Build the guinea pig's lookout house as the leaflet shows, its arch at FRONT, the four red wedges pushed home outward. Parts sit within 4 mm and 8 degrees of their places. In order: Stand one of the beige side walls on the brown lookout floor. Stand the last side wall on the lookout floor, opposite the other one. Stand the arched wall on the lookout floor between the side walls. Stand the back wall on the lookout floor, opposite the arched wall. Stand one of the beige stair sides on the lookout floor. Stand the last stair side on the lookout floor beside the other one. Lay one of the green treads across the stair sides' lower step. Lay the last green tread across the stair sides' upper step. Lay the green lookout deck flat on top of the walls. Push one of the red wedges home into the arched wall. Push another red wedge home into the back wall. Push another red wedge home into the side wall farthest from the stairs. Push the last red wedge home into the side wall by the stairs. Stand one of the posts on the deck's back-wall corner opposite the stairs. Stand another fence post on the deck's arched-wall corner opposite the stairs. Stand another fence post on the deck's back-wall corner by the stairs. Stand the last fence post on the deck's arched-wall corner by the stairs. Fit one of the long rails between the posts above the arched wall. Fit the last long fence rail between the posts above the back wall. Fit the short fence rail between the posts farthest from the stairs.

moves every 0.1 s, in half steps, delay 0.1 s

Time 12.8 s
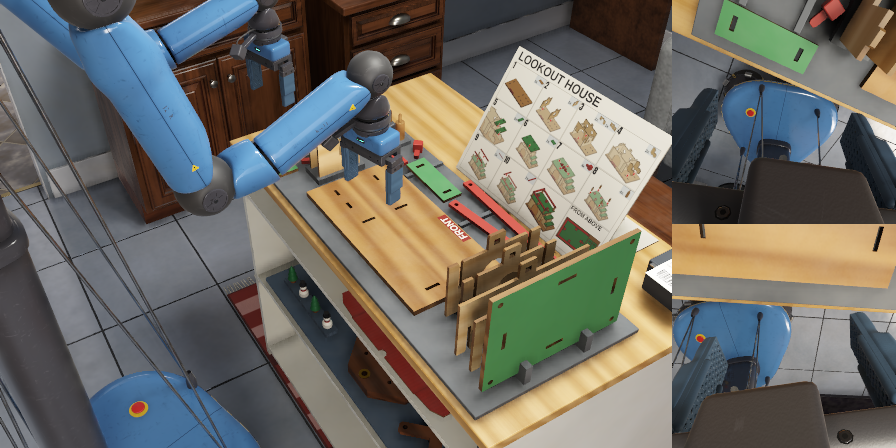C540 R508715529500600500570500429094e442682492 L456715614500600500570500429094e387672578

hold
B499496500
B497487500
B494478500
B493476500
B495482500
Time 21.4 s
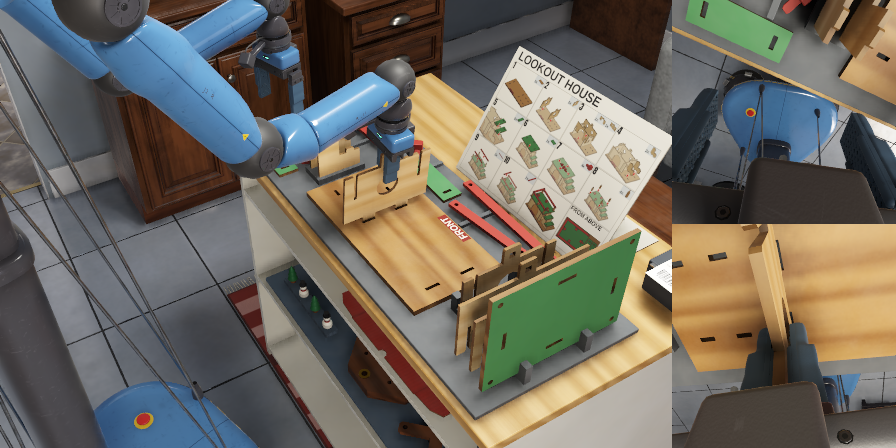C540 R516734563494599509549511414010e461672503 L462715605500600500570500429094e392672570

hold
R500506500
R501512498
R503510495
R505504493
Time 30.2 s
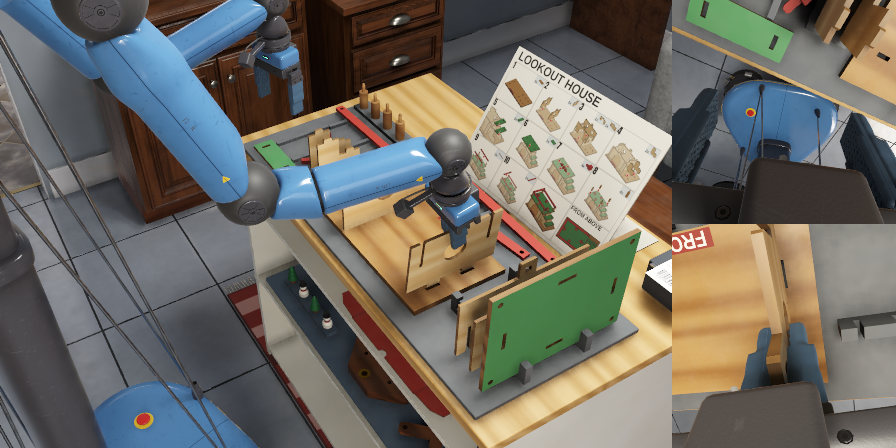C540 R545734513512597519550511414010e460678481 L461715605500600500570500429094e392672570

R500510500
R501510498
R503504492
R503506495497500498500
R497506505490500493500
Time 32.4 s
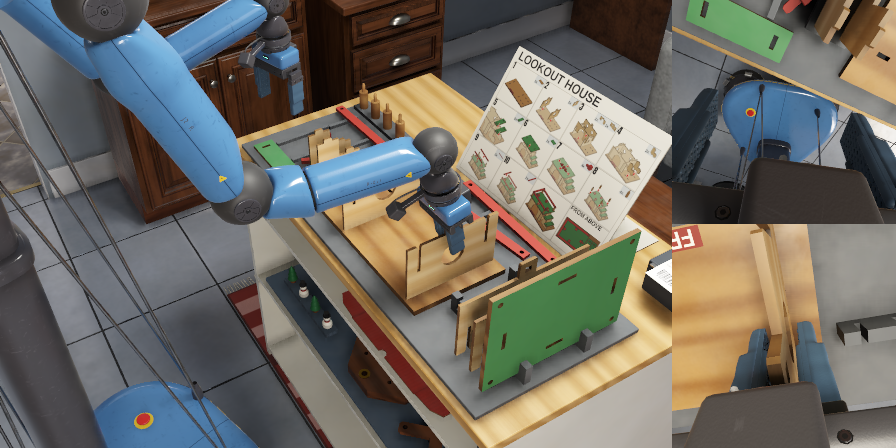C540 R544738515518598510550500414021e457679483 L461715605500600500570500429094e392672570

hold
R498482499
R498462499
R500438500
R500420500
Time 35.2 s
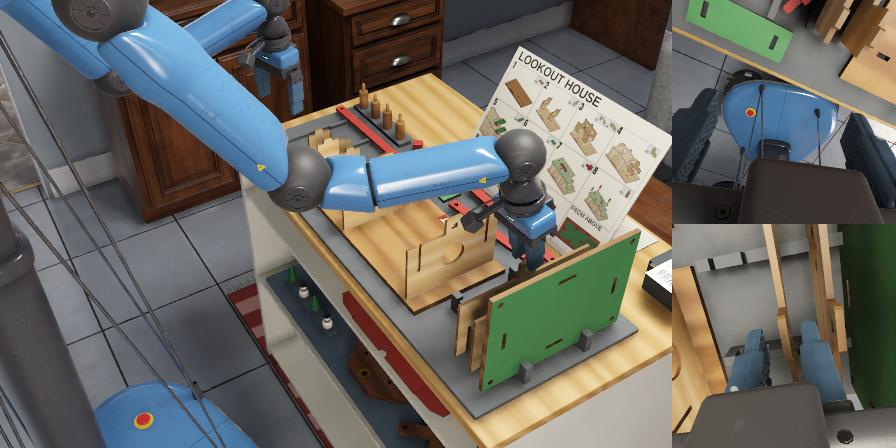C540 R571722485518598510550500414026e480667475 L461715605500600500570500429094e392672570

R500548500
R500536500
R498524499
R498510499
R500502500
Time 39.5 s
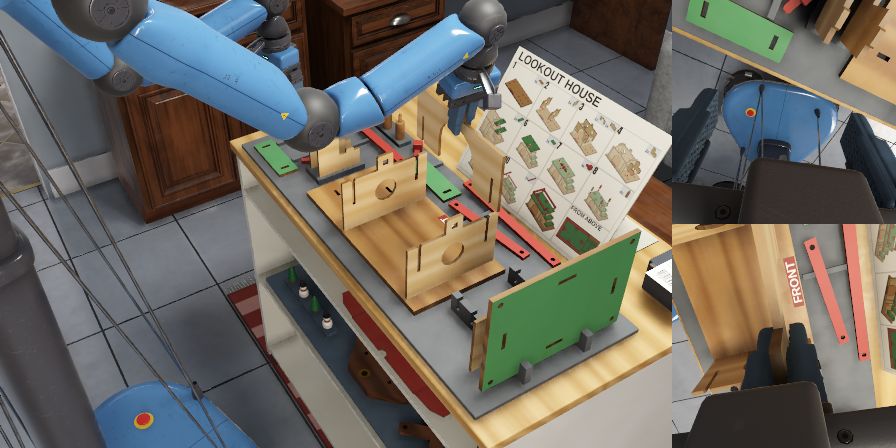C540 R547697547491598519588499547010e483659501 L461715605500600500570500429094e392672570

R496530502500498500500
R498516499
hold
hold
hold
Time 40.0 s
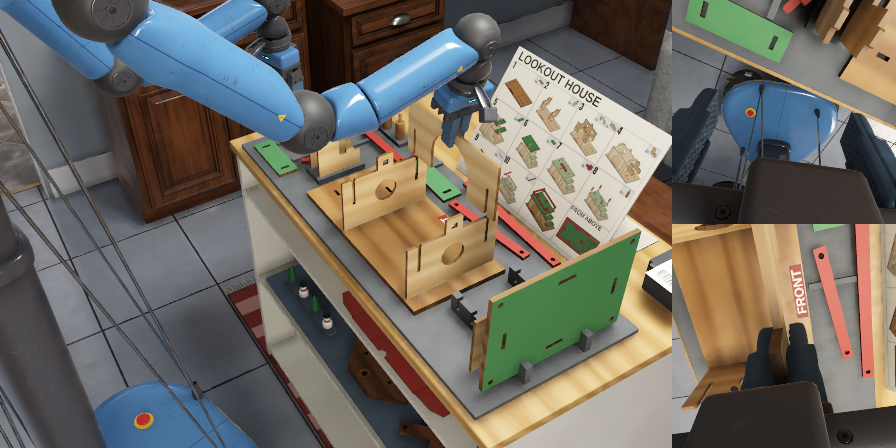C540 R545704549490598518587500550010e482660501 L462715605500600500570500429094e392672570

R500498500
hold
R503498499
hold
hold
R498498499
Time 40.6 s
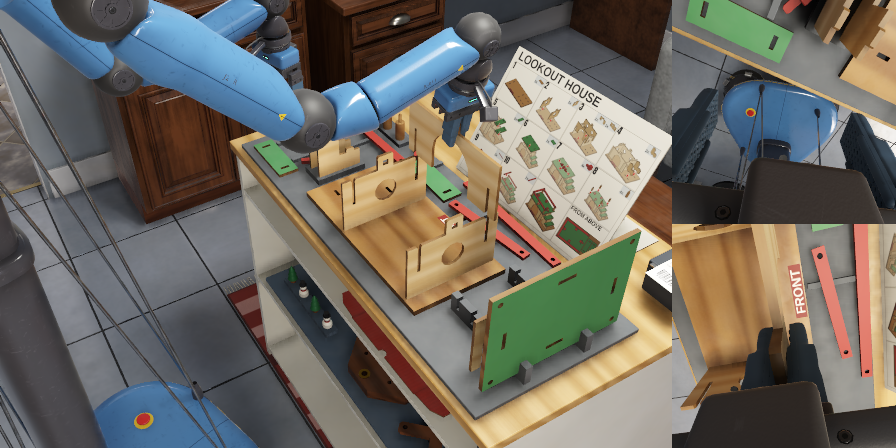C540 R546704549490598518587500550010e482660501 L462715605500600500570500429094e392672570

hold
R498502499
R500508500
R500516500
R500522500
R498528499
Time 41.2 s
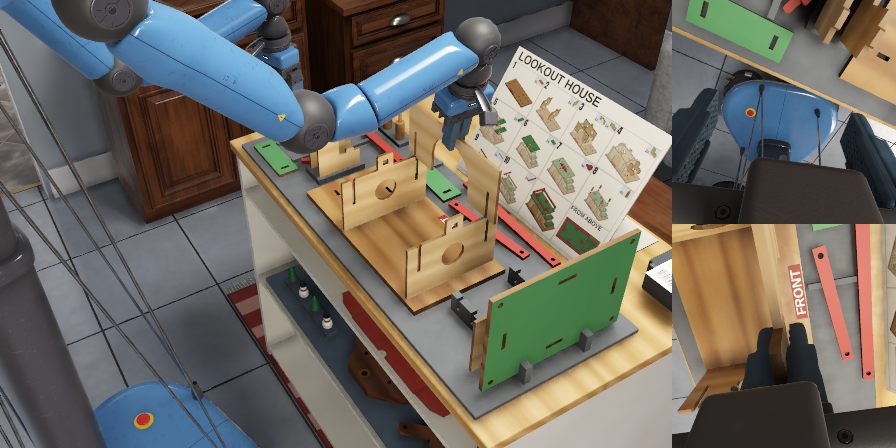C540 R546706549490598518587500550010e482660501 L462715605500600500570500429094e392672570

R498536499
R500540500
R500538500
R500532500
R498524499
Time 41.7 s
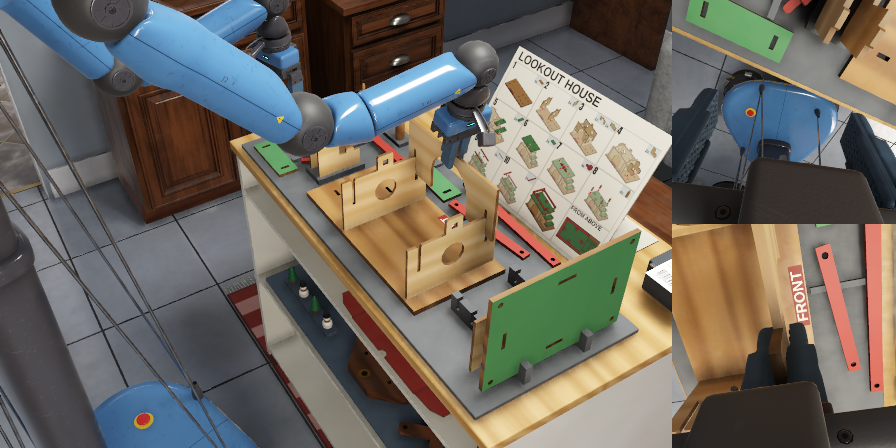C540 R546717549490598518587500550010e481661501 L462715605500600500570500429094e392672570

R498518499
R498518499
R500522500
R500530500
R500536500
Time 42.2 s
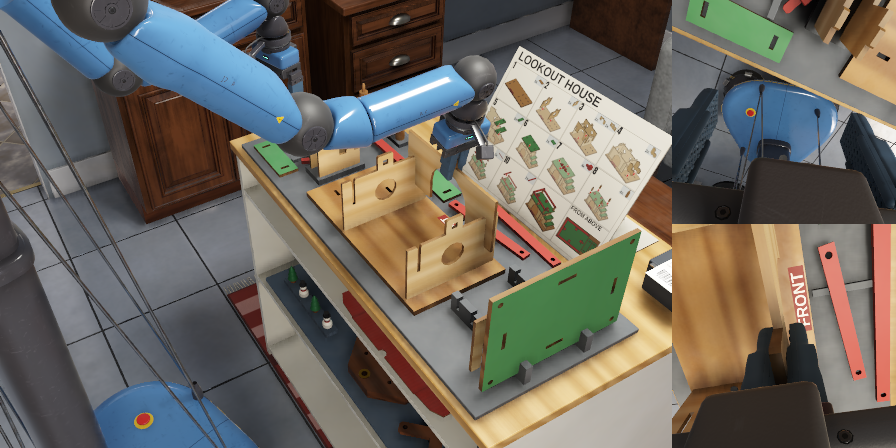C540 R545723549490598518587500550010e481661501 L462715605500600500570500429094e392672570

R498540499
R498536499
R498530499
R500520500
R500514500
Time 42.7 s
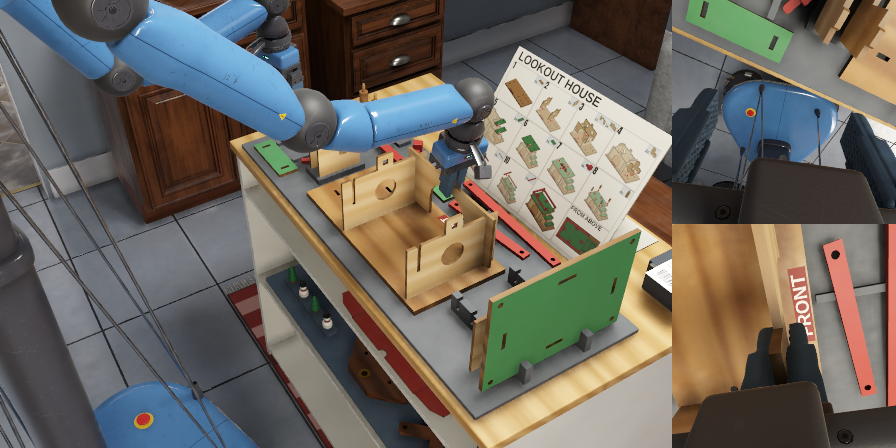C540 R545733549490598518587500550010e482660501 L462715605500600500570500429094e392672570

R498508499
hold
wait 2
R500502500500500500511
hold
hold
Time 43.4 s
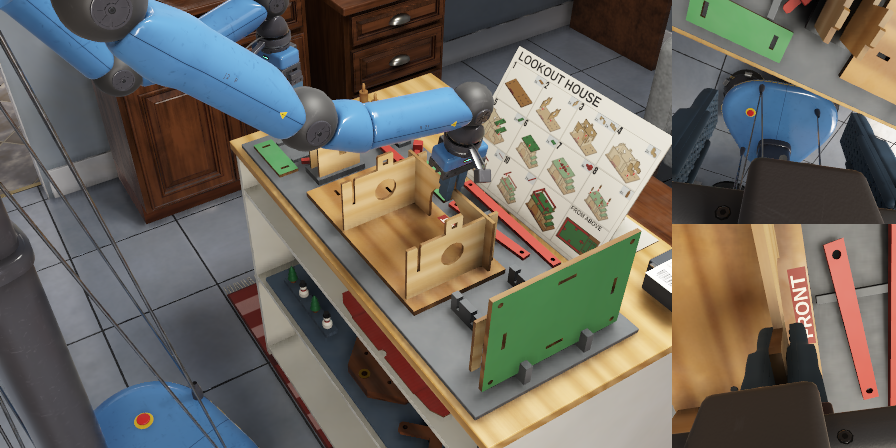C540 R545735549490598518587500550010e483659502 L461715605500600500570500429094e392672570

hold
hold
hold
hold
hold
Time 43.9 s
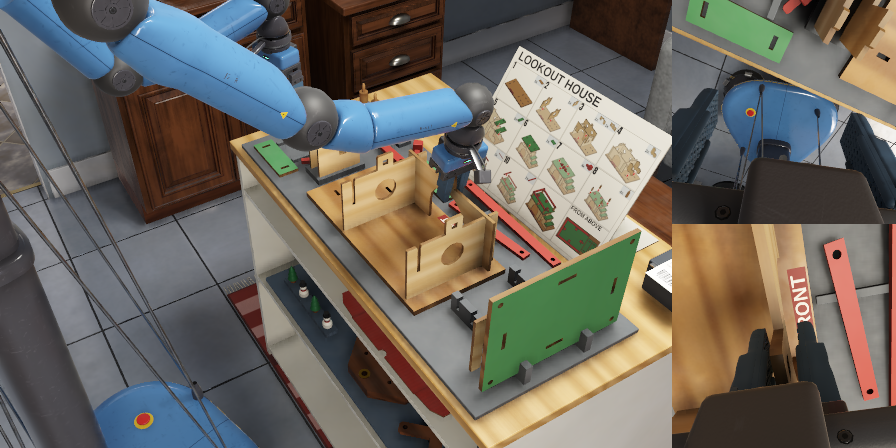C540 R546736549490598518587500550021e483659502 L462715605500600500570500429094e392672570

hold
hold
R500482500 L488504496
R500460500 L472508491
R498438499 L449516482
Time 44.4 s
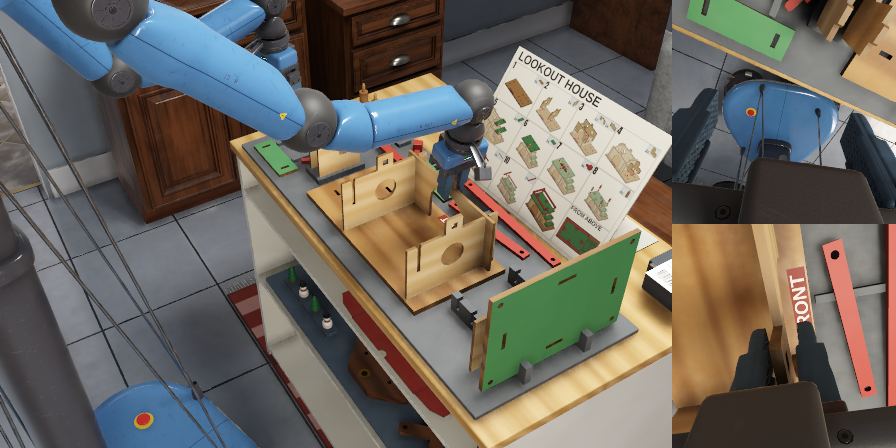C540 R546734549490598518587500550021e482659502 L461716605500600500570500429094e391673569

R498420499 L430522474
R499412494499502502500 L418524471
R503418485499508502503 L416526471
R514452466496520502500 L416528471
R523488448495532504505 L416528471
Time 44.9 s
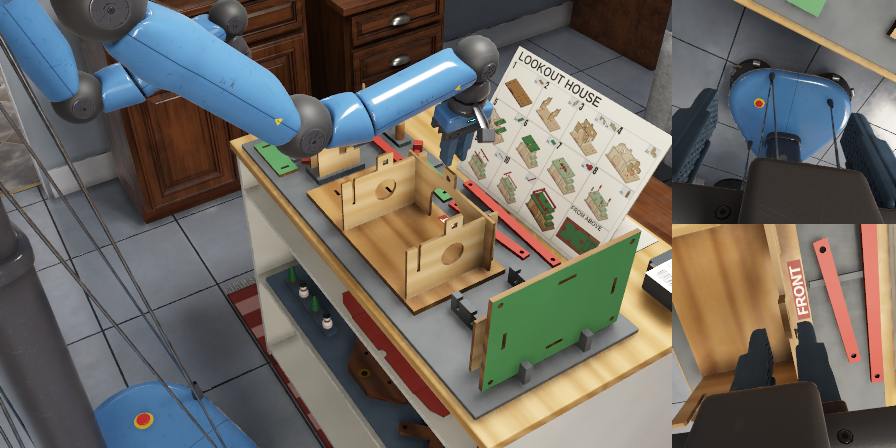C540 R546712547491598518589500545021e481661500 L439722598500600500570500429094e373681561

R526504440496536502500 L416528471
R526504440494538501500 L417528469
R525504439494538501500 L418526471
R525504439494536501500 L426522473
R525504439494536501500 L445516481
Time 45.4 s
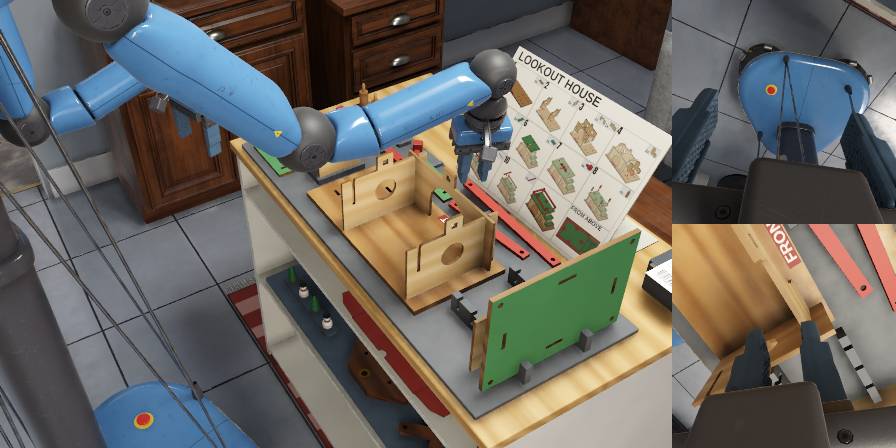C540 R554712530495599516599503512026e482663493 L416730589500600500570500429094e351685549

R525504442494538501500 L466512489
R525506442493538503500 L485506494
R526508440493536503500
R526506440494536501500
R526504440494538501500
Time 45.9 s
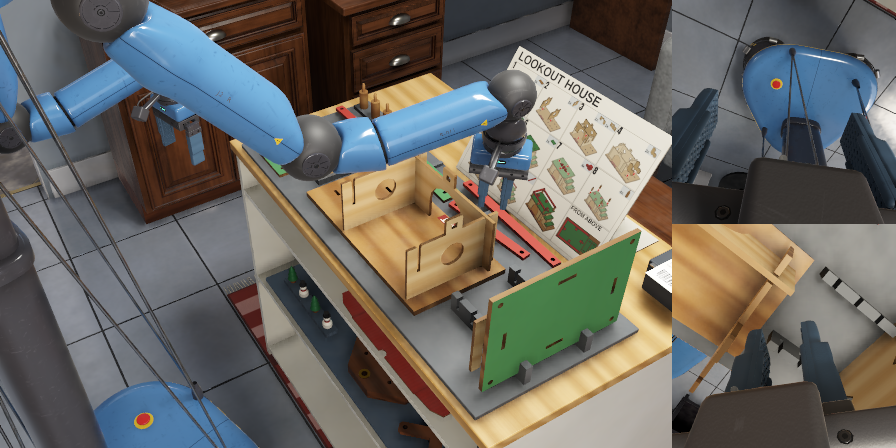C540 R561714513498599511597505476026e484662487 L410732587500600500570500429094e344684544

R525504439494536501500
R523504438494536501500
R525504439494538501500
R526504440494538501500
R525504439494536501500
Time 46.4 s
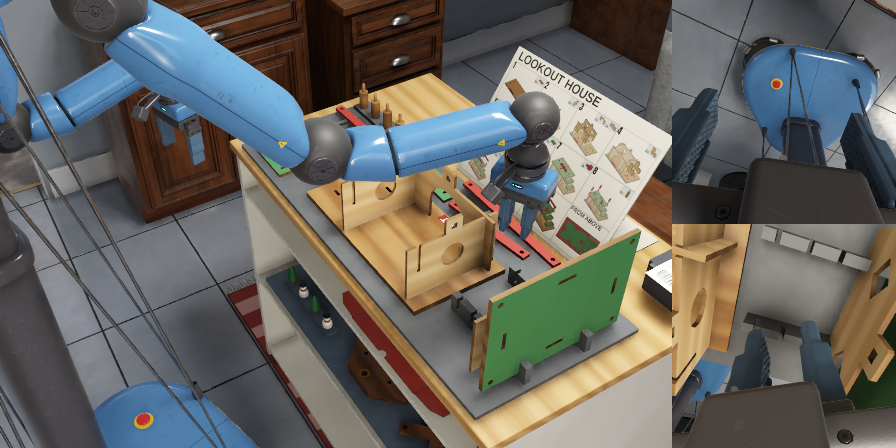C540 R567715498500600507584504445026e488660482 L410732587500600500570500429094e344684544

R524504441494536501500
R524504441494536501500
R524504441494536501500
R520502450494530501500
R513502463496522499500
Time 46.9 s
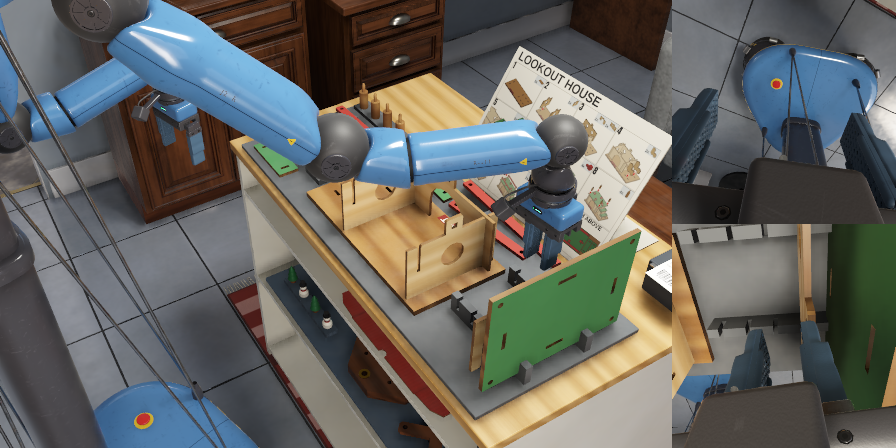C540 R575717480500600502557501418026e494655476 L410732587500600500570500429094e344684544

R508500481498512499500
R502500494
hold
hold
R499508502
R499520502
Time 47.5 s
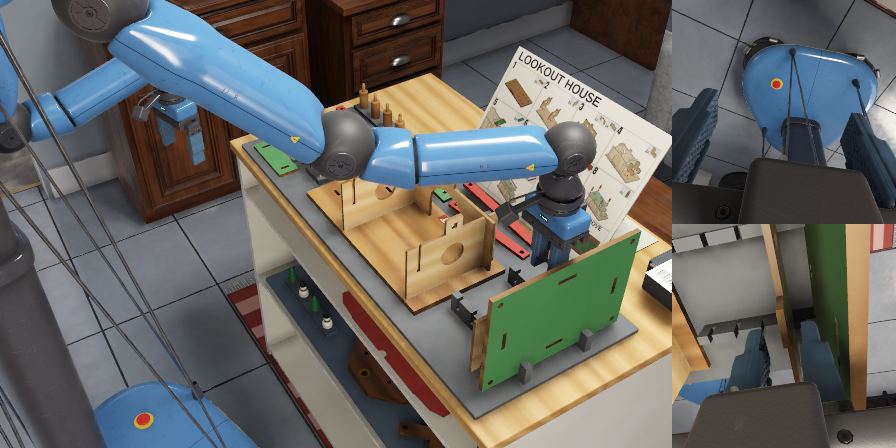C540 R576717476500600501550500413026e496653474 L410732587500600500570500429094e344684544

R500530500
R500534500
R500530500
R500520500
R500510500
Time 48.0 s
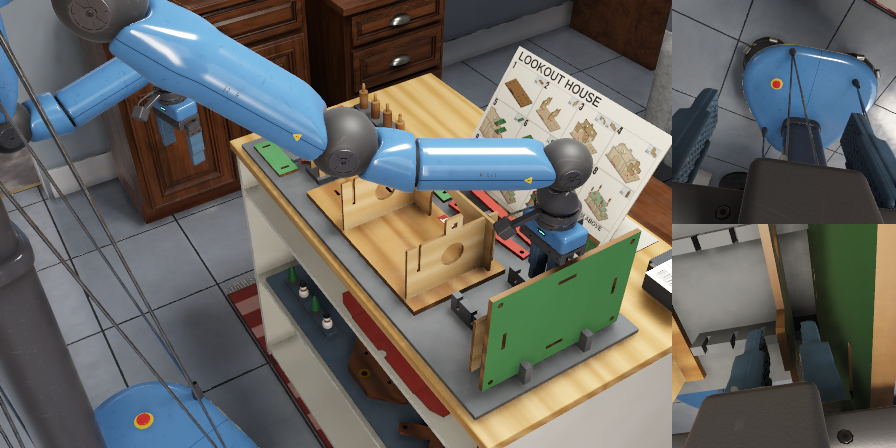C540 R576725476500600500550500414026e497651474 L410732587500600500570500429094e344684544

hold
hold
R498498499500500500474
hold
R500500500
hold
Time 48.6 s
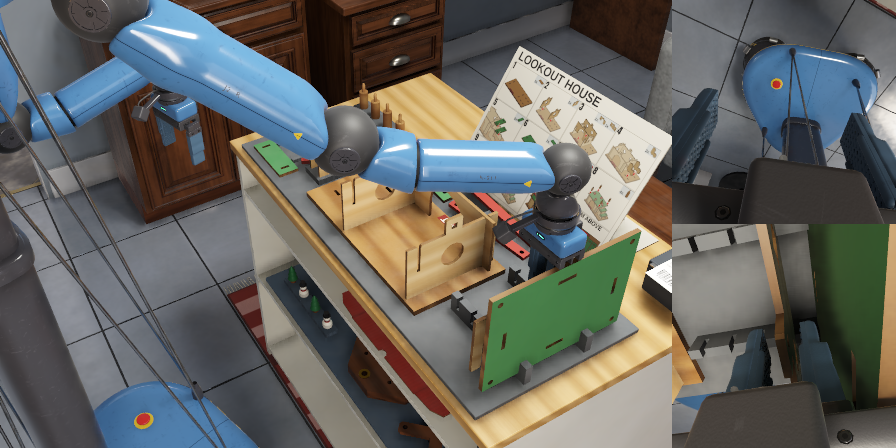C540 R576726476500600500550500414018e498651474 L410732587500600500570500429094e344684544

hold
hold
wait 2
R500482500
R497462501
R492438502
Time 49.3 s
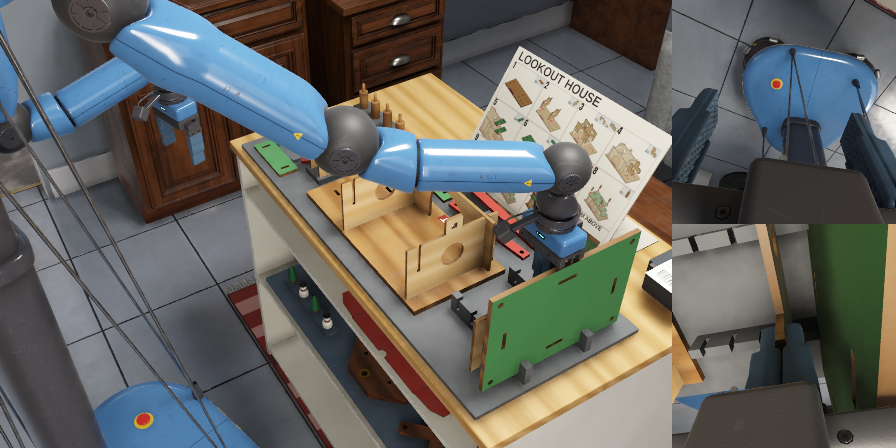C540 R576725476500600500550500414006e497651474 L410732587500600500570500429094e344684544

R482422505499500497500
R458442512501500491500
R434472518504500488500
R422486522505500486500
R411484524505500482500
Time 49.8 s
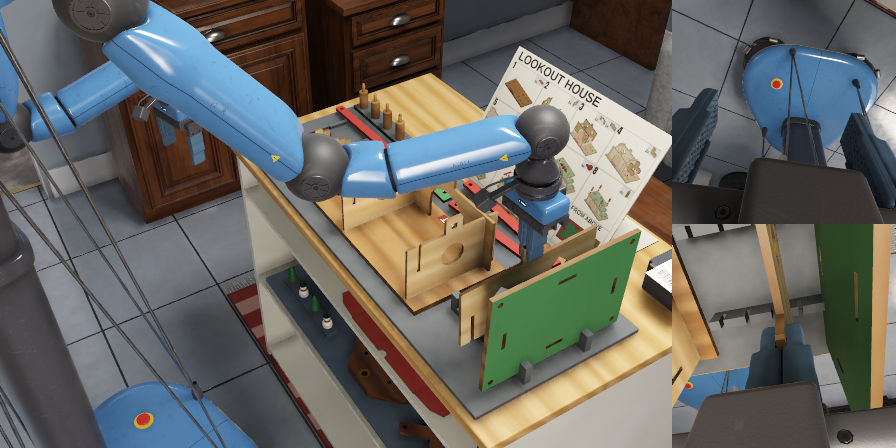C540 R569711478505600501550498414006e484664474 L410732587500600500570500429094e344684544

R403484525504500481500
R399484527504500481500
R399484527506500480500
R399482527506500480500
R401482527505500482500
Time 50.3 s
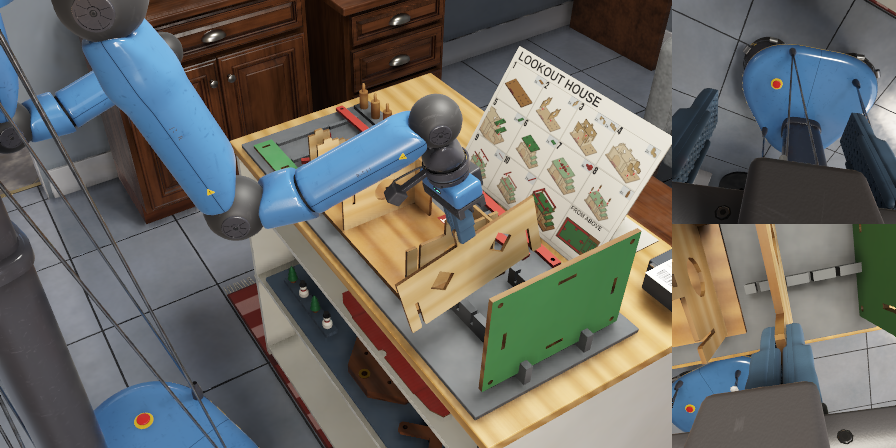C540 R544706485524597505549493413006e453681475 L410732587500600500570500429094e344684544

R404484526505500482500
R416486523504500483500
R438488516504500488500
R464492509503500492500 L500500500
R487498505
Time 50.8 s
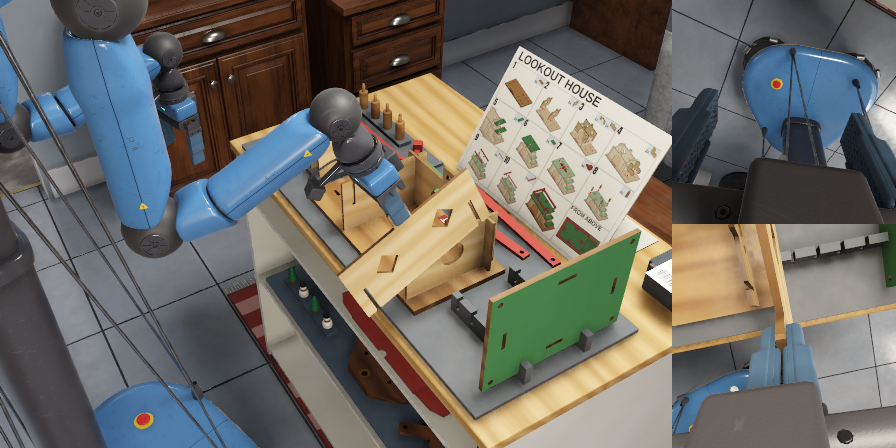C540 R517701492541591510548488413006e424684471 L410732587500600500570500429094e344684544

hold
hold
hold
B500500498
B500501491
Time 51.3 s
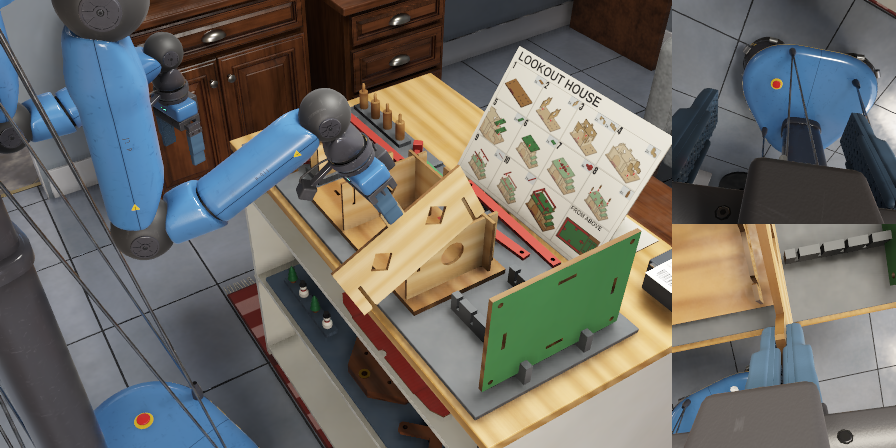C540 R516701493542590510547488413006e421684471 L410732587500600500570500429094e344684544

B499503481
B499505470
B499507460
R497498501 B499509451
R497498501 B499511443
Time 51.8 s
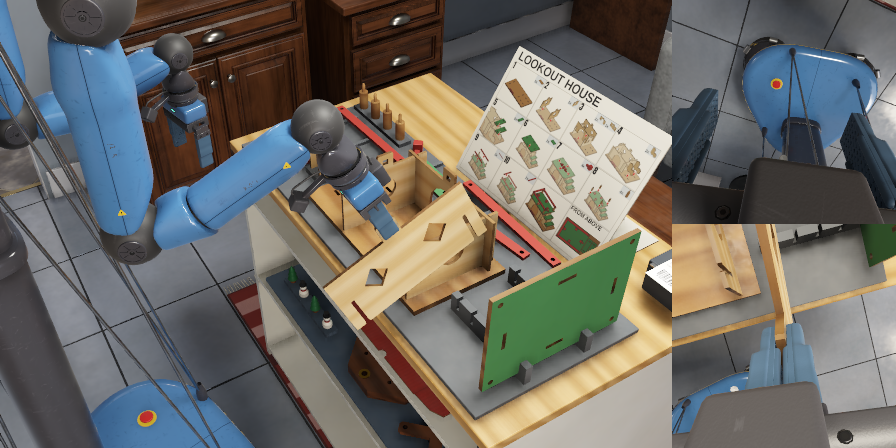C540 R514701483543590507541488410006e417684468 L415732585500600500565500424094e347684548

B499512436
B499513430
B499514427
B499514424
B499514424
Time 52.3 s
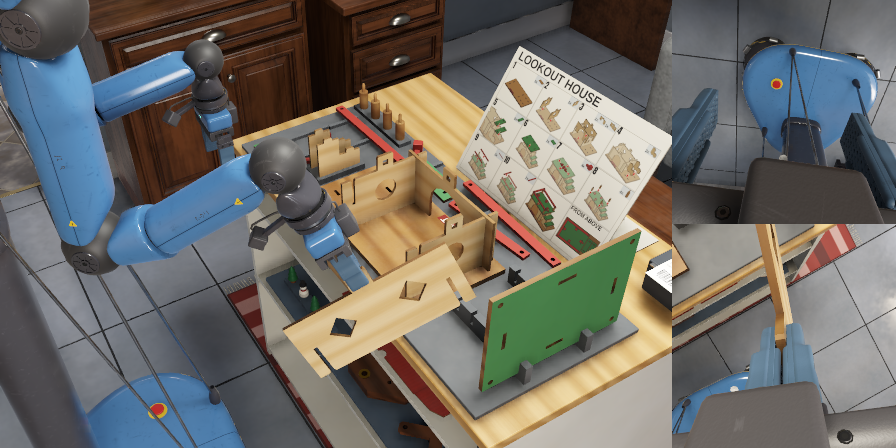C540 R500701452543590495515488402006e404684463 L432732576500600500542500409094e356684558

B499514425
B499513428
B499512432
B499511438
B499510446
